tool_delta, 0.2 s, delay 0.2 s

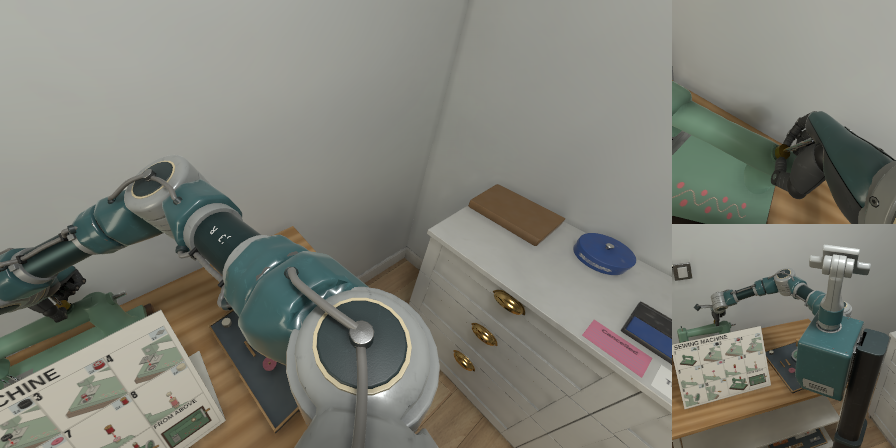R -583 551 328, 0 100 3, -53 -3 85, 9, tips 18 30 107, 18 63 109, 7 45 69, -10 42 62, -21 40 56. Base. Head -80 43. Camera 752, 0 68 73, 100 0 0

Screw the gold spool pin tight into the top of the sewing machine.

R501500500500500500502t490499500i510501500m500500500r500500500l500500500 B500500500
